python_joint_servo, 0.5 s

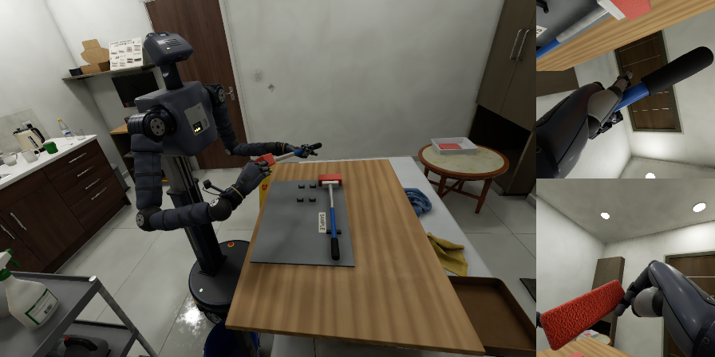R joints 5 32 0 103 135 -52 -61, 493 -171 1175, 23 94 -27, 44 15 89, 0, tips 12 64 110, 23 21 107, 6 47 63, -10 43 56, -22 42 51. L joints -4 13 -15 109 128 21 84, 578 228 1092, 78 24 58, -63 32 71, 0, tips 64 -97 78, 22 -38 61, 5 -39 53, -12 -38 49, -29 -42 61. Torso joints 838. Base. Camera 839 -859 1583, -38 77 -51, 92 36 -14
right.servo_j([0.082, 0.560, 0.002, 1.800, 2.356, -0.913, -1.061])
right.gripper.move(0.000)
right.move_thumb(0.012, 0.064, 0.110)
right.move_index(0.023, 0.021, 0.107)
right.move_middle(0.006, 0.047, 0.063)
right.move_ring(-0.010, 0.043, 0.056)
right.move_little(-0.022, 0.042, 0.051)
left.servo_j([-0.070, 0.220, -0.257, 1.911, 2.240, 0.364, 1.469])
left.gripper.move(0.000)
left.move_thumb(0.064, -0.097, 0.078)
left.move_index(0.022, -0.038, 0.061)
left.move_middle(0.005, -0.039, 0.053)
left.move_ring(-0.012, -0.038, 0.049)
left.move_little(-0.029, -0.042, 0.061)
torso.move(0.838)
base.move(0.000, 0.000, 0.000)

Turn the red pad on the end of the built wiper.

right.servo_j([-0.181, 0.496, 0.088, 1.878, 2.383, -0.997, -1.219])
right.move_thumb(0.014, 0.064, 0.111)
right.move_index(0.023, 0.030, 0.115)
right.move_middle(0.006, 0.049, 0.061)
right.move_ring(-0.010, 0.044, 0.053)
right.move_little(-0.022, 0.043, 0.048)
left.servo_j([-0.068, 0.228, -0.263, 1.916, 2.260, 0.372, 1.471])
left.move_thumb(0.064, -0.096, 0.080)
left.move_index(0.022, -0.041, 0.058)
left.move_middle(0.005, -0.044, 0.053)
left.move_ring(-0.013, -0.041, 0.046)
left.move_little(-0.029, -0.043, 0.060)
base.move(0.000, 0.000, -0.001)
